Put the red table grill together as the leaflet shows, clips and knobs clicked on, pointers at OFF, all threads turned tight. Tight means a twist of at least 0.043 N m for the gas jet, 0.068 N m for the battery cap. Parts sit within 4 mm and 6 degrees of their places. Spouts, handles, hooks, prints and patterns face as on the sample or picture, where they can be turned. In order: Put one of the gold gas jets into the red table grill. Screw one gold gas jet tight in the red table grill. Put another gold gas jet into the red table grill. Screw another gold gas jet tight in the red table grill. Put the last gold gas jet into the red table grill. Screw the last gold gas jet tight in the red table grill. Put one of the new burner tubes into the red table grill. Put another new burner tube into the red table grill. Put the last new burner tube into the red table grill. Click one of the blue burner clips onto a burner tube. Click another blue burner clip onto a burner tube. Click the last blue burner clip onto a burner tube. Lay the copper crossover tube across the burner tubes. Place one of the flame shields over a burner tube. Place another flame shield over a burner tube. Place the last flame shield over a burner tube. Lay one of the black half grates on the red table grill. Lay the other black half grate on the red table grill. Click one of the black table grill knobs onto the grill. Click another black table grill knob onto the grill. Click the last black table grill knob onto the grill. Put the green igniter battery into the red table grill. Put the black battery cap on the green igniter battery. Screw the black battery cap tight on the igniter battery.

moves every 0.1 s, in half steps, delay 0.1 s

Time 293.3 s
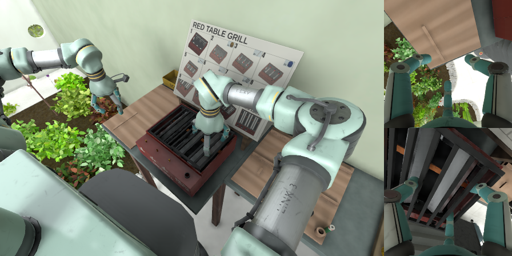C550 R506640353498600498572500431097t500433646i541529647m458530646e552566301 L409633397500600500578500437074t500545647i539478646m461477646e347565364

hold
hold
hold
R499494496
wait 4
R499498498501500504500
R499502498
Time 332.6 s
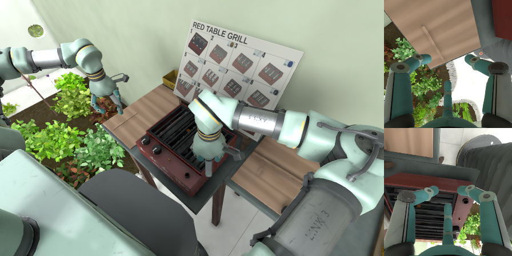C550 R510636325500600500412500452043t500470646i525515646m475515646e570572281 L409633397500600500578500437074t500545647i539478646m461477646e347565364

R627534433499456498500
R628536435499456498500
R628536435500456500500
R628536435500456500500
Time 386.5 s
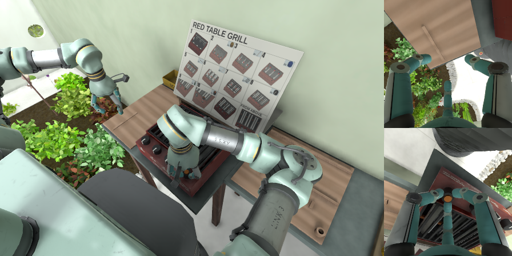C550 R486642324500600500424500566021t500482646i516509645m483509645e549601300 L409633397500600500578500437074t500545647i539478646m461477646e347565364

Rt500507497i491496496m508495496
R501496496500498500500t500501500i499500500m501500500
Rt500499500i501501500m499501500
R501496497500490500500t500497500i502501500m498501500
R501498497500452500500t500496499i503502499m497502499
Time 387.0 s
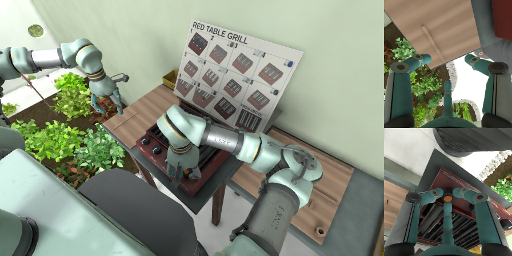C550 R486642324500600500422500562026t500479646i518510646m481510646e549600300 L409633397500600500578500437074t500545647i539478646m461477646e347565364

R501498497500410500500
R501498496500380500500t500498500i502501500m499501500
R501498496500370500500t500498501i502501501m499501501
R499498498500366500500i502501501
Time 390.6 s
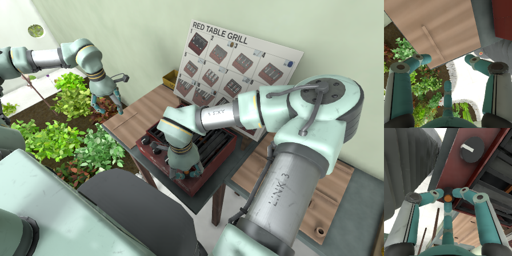C550 R486642324500600500591500541021t500482645i516509645m484509646e548558303 L409633397500600500578500437074t500545647i539478646m461477646e347564364

R501496496500626500500
R501496496502626499500
R501496496502626499500
R501496496500626500500
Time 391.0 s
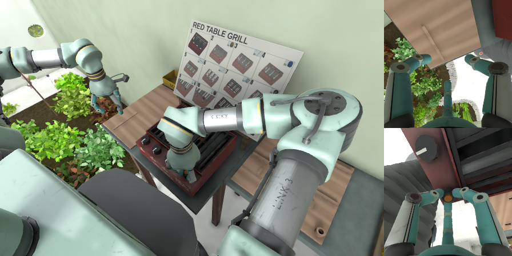C550 R486642324500600500597500475021t500482645i516509645m484509646e550564303 L409633397500600500578500437074t500545647i539478646m461477646e347564364

R501498496500628500500
R501498496500628500500
R499498496500626500500
R501496496500626500500
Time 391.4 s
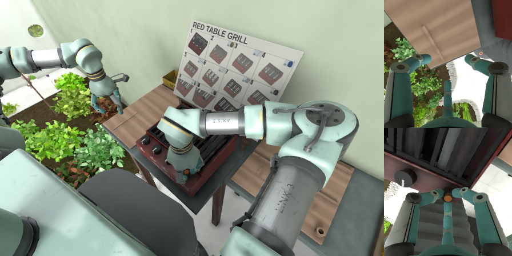C550 R486642324500600500551500414020t500482646i516509645m484509646e551571302 L409633397500600500578500437074t500545647i539478646m461477646e347564364

R499496496500626500500e506548500
R499496496500626500500
R499498496500626500500
R499498496500626500500
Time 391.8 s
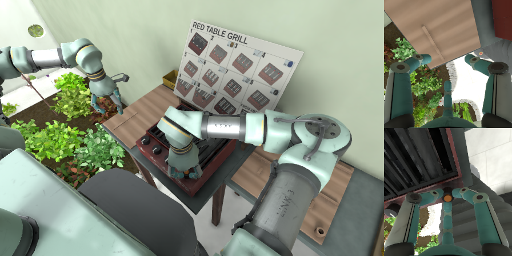C550 R486642324500600500476500403020t500482646i516509645m484509646e552579302 L409633397500600500578500437074t500545647i539478646m461477646e347564364

R499496496500626500500
R501496496500626500500
R499496496500626500500
R499496496500626500500i484491492m517491491
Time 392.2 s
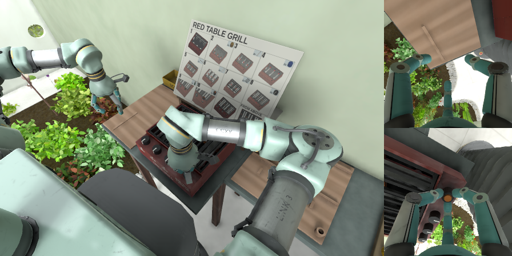C550 R486642324500600500410500456020t500481646i515509645m484508646e552587301 L409633397500600500578500437074t500545647i539478646m461477646e347564364

R499496498500626500500
R501496497500626500500
R501496496500626500500
R499496496500626500500
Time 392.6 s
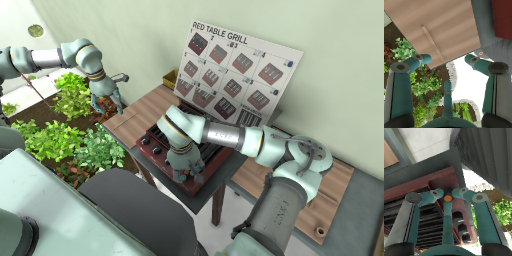C550 R486642324500600500403500522020t500482646i515509646m483509646e551595301 L409633397500600500578500437074t500545647i539478646m461477646e347564364

R499496496500620500500
R501496497500584500500
hold
R501496496502512499500
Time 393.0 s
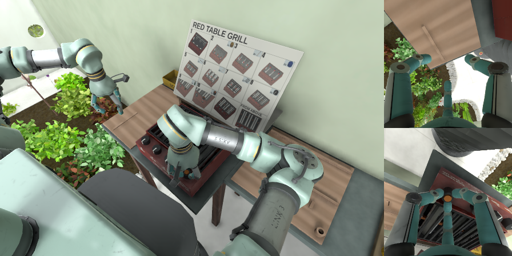C550 R486642324500600499429500571021t500482646i515509646m483509646e549600300 L409633397500600500578500437074t500545647i539478646m461477646e347564364

hold
hold
Rt500510496i489492494m514493493
R501496497500498500500t500503499i496497498m505497498
Rt500499500i501500500m499500500
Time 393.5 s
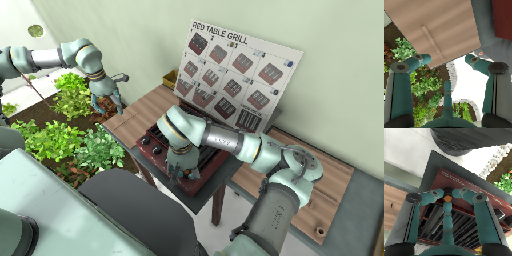C550 R486642324500600500430500571021t500481646i516510646m483509646e549600300 L409633397500600500578500437074t500545647i539478646m461477646e347564364

R501496497500490500500t500498500i502501500m498501500
R501496497500454500500t500497500i502501500m497502500e503490501
R501496497500414500500t500497500i502501500
R499496496500386500500
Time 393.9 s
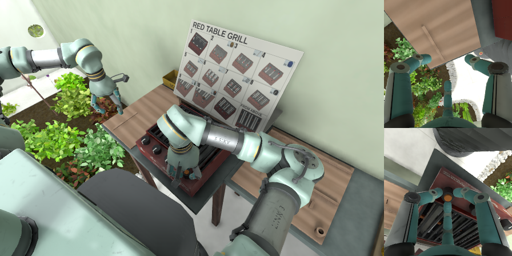C550 R486642324500600500415500552028t500478646i518511646m480511647e550599300 L409633397500600500578500437074t500545647i539478646m461477646e347564364

R499498498500376500500i503501500m499501500
R499498496500374500500t500499500m499501500
R501498497500374500500t500499500i502501500m499501500
R501498496501374502500t500499500
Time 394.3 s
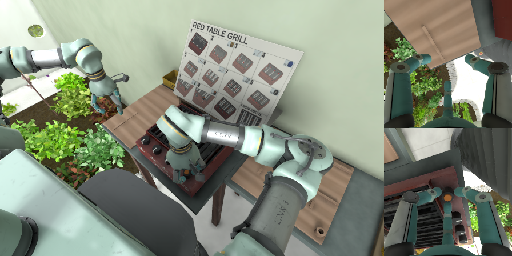C550 R486642324500600500402500478032t500476646i521512646m479512647e551590301 L409633397500600500578500437074t500545647i539478646m461477646e347564364

R501498496501374502500t500499500
R501498496500374500500i501500500
R501496497500374500500
R499496498500374500500
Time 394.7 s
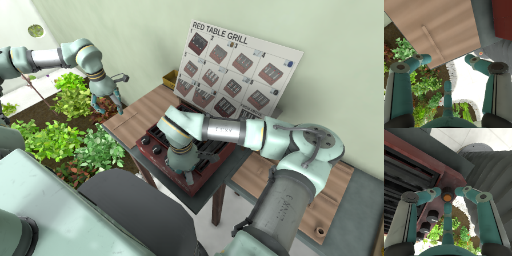C550 R486642324500600500446500416033t500475646i521512646m478512647e552581302 L409633397500600500578500437074t500545647i539478646m461477646e347564364

R499496498500374500500
R499498498501374502500
R501498497501374502500
R501498496500374500500
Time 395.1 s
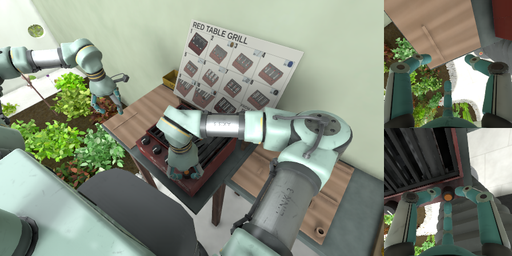C550 R486642324500600500520500402033t500475646i522512646m478512647e552573302 L409633397500600500578500437074t500545647i539478646m461477646e347564364

R501498496500374500500
R501498496500374500500
R501496497501374502500e496470499
R501496497501374502500
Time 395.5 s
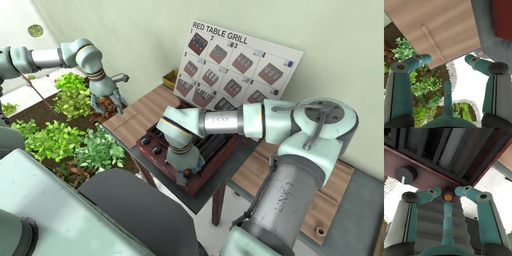C550 R486642324500600500583500445033t500475646i522512646m478512647e550566303 L409633397500600500578500437074t500545647i539478646m461477646e347564364

R501498497500374500500
R501498497500374500500
R501498497500374500500
R499496498501372502500
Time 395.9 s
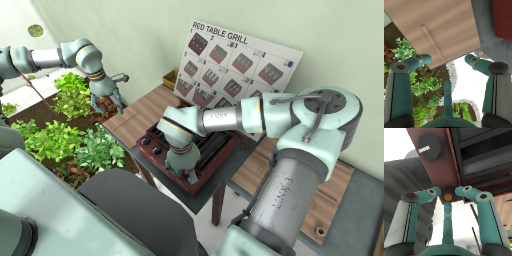C550 R486642324500600500598500519033t500475646i522512646m478512647e549560303 L409633397500600500578500437074t500545647i539478646m461477646e347564364

R501498496500372500500
R501498496500374500500
R501498497500374500500
R499498498501374502500
